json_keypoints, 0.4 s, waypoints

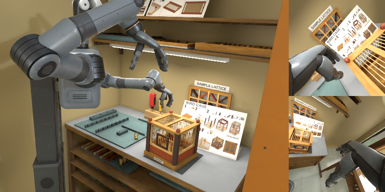R 301 -241 1441, 0 0 -100, 100 0 0, 96, tips 17 -13 122, 29 106 123, 6 107 125, -18 107 121. L 558 266 1105, 1 1 -100, -91 -42 -1, 36, tips 17 -20 124, 26 -73 125, 6 -73 124, -13 -40 66. Camera 94 -1092 1588, 22 93 -29, 98 -21 6
{"right": {"points": [300.8, -240.8, 1560.9, 242.7, -240.8, 1440.9, 358.7, -240.7, 1440.8], "thumb": [16.9, -12.7, 121.9], "index": [29.1, 106.0, 123.5], "middle": [5.6, 107.0, 124.6], "ring": [-18.0, 106.8, 121.1]}, "left": {"points": [557.0, 264.8, 1225.2, 532.7, 253.9, 1104.9, 583.6, 277.5, 1105.6], "thumb": [16.7, -20.2, 123.7], "index": [25.9, -72.7, 124.9], "middle": [5.6, -73.1, 124.3], "ring": [-13.1, -40.2, 66.4]}}

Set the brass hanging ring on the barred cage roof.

{"right": {"points": [300.8, -241.0, 1560.8, 242.7, -241.1, 1440.9, 358.7, -241.0, 1440.8], "thumb": [16.8, -12.7, 121.9], "index": [29.1, 105.9, 123.5]}, "left": {"points": [510.1, 288.2, 1176.0, 479.8, 290.0, 1056.6, 535.5, 286.8, 1055.4], "thumb": [16.8, -20.0, 123.2], "index": [26.1, -72.6, 124.9], "middle": [5.6, -73.1, 124.2], "ring": [-13.4, -40.8, 65.8]}}
